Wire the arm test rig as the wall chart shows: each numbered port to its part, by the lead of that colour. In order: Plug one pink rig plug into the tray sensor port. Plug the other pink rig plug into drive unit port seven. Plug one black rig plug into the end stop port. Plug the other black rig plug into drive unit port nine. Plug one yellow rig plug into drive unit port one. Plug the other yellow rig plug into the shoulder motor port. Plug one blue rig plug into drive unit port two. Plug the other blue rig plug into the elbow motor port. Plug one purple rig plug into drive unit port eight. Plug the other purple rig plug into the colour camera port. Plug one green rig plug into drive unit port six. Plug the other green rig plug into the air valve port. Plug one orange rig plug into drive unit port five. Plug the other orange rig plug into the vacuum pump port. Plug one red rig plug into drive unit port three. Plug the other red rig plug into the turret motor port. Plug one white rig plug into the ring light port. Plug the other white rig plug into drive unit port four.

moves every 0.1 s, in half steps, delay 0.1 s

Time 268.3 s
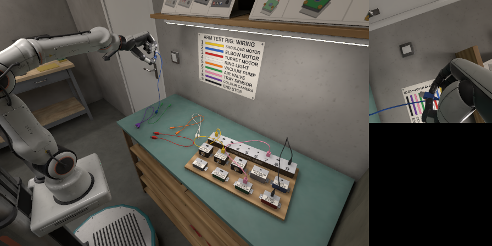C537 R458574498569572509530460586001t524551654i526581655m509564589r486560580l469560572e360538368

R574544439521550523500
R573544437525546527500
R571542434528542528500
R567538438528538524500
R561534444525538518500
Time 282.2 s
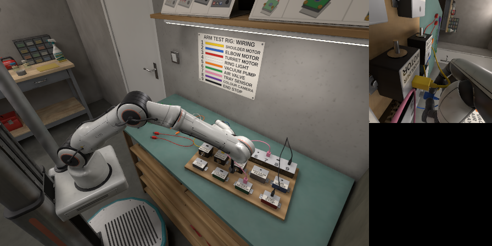C537 R542660437544551574415496553001t524551654i526581655m509564589r486560580l469560572e452577381

R496510500
R497512499
R498514501
R500516500
R500518500
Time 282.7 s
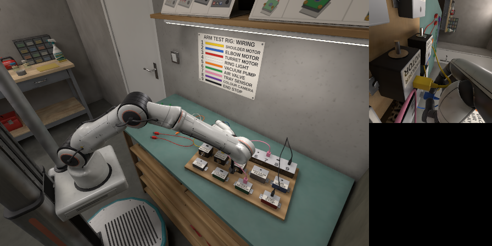C537 R542660437543551574415495553001t524551654i526581655m509564589r486560580l469560572e452578381

R499520503
R500500500500500500500
hold
hold
hold
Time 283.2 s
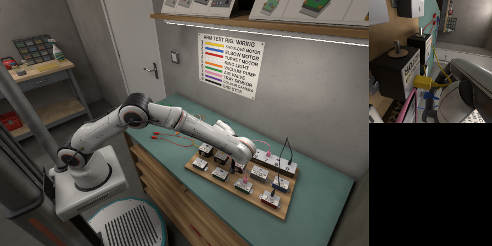C537 R542661437542551575415493553001t524551654i526581655m509564589r486560580l469560572e453579381

R498500501
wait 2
R498496501
R498492501500500500500
R498488501
R497488499
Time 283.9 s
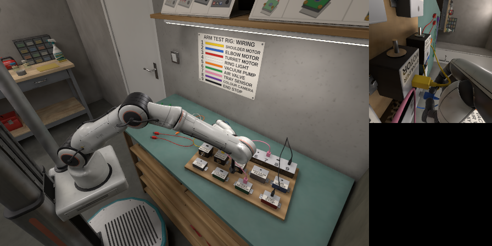C537 R542660437542551575415493553001t524551654i526581655m509564589r486560580l469560572e452578381

R497490499
R497490499
hold
hold
hold
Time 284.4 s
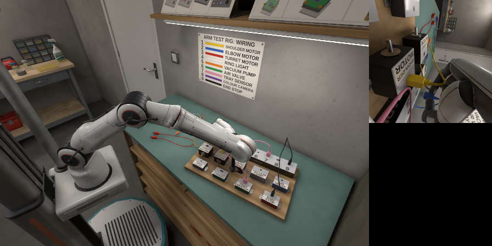C537 R542658437543551575415494553001t524551654i526581655m509564589r486560580l469560572e452577381

R498500501
R496502502497500499500
R496504502495500498500
R496504502495500498500
R496504502
R498504501
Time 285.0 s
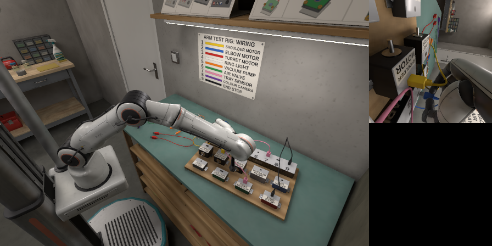C537 R542659437543553573415496553001t524551654i526581655m509564589r486560580l469560572e451577381

R497506499
R497508499
R498506501
R498506501
hold
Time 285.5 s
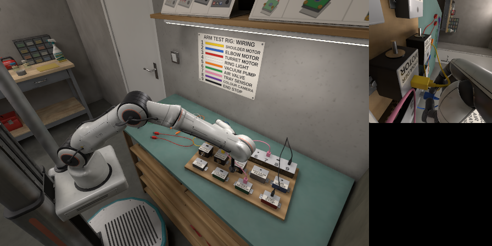C537 R542660437543553573415496553001t524551654i526581655m509564589r486560580l469560572e452577381

hold
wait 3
R496506502
hold
R498508501
hold
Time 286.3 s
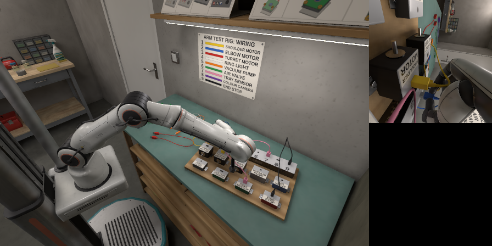C537 R542660437543553573415495553001t524551654i526581655m509564589r486560580l469560572e452578381

R498510501
R499514498
R497516499
R495518503
R495520503
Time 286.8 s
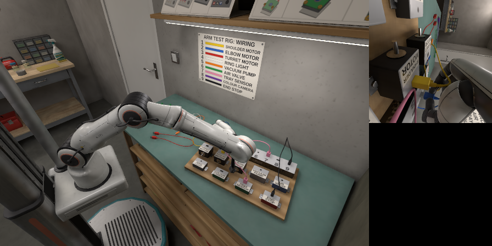C537 R542661437542553574415494553001t524551654i526581655m509564589r486560580l469560572e452578381

R498522501
R501522502
R499498503500500500500
hold
hold
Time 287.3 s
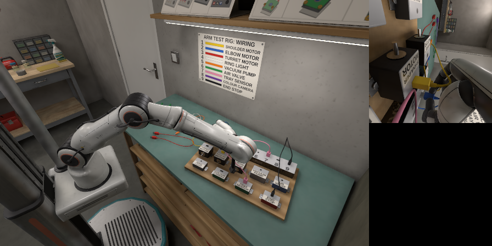C537 R542661437541553574415493552001t524551654i526581656m509564589r486560580l469560572e453579381

hold
hold
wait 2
R498496501
R498492501500500500500
R496490500
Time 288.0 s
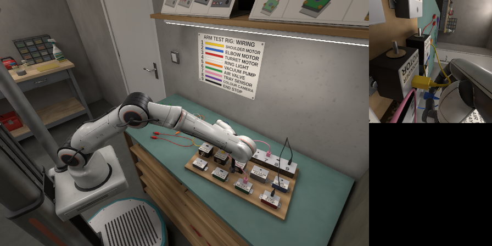C537 R542660437542553574415494552001t524551654i526581655m509564589r486560580l469560572e453578381

R496490500
R497490499
R500490500
R498492501
hold
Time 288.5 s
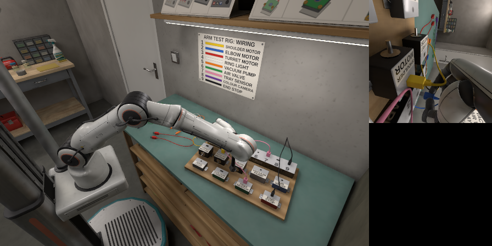C537 R542658437542553574415493552001t524551654i526581656m509564589r486560580l469560572e452577381

hold
hold
R497500499
R496502502497502499500
R495504503
R495502503496502497500
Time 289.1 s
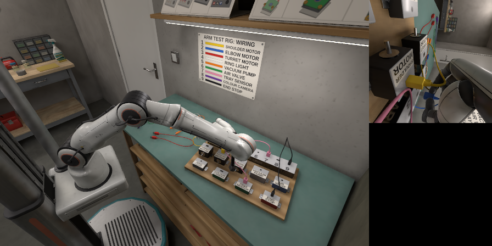C537 R542659437542554573416494553001t524551654i526581656m509564589r486560580l469560572e452577381

R497504499
R498504501
R498506501
R498508501
R498508501
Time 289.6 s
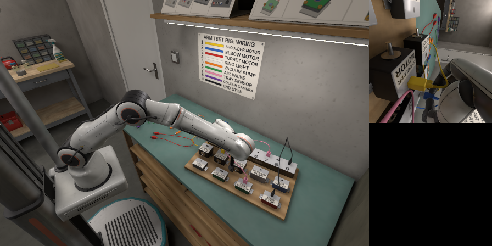C537 R541660437543554572416495554001t524551654i526581655m509564589r486560580l469560572e451576381

R500506500
R500506500
R500506500
hold
hold
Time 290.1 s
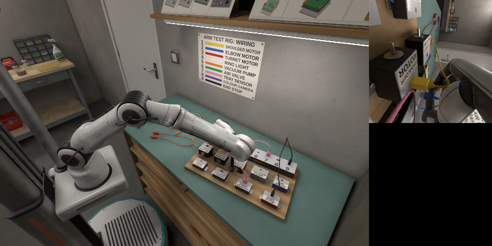C537 R542661437543554572416495554001t524551654i526581656m509564589r486560580l469560572e452577381

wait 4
R500508500
R500510500
R500512500
R499514498
R496516502
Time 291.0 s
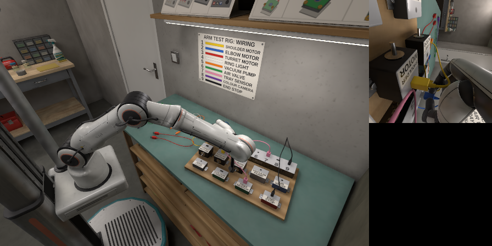C537 R542661437542554573416494554001t524551654i526581656m509564589r486560580l469560572e452578381

R496518502
R498520501
R503522501
R498500501500500500500
hold
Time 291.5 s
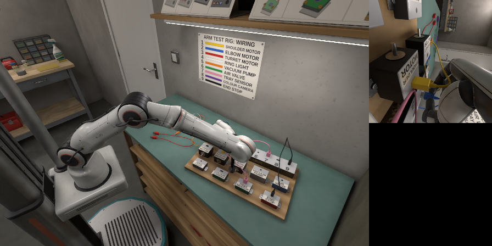C537 R542661437542554573416493553001t523551654i526581656m509564589r486560580l469560572e452578381

hold
R498500501
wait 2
R498496501
R498492501500500500500
R496490500
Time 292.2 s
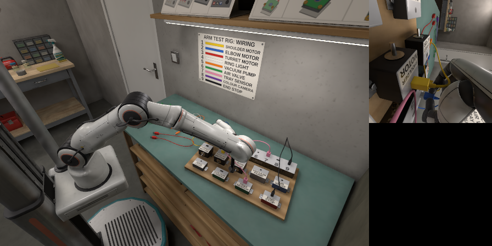C537 R542661437542554573416493553001t524551654i526581656m509564589r486560580l469560572e452578381

R496488500
R497488499
R500490500
hold
hold
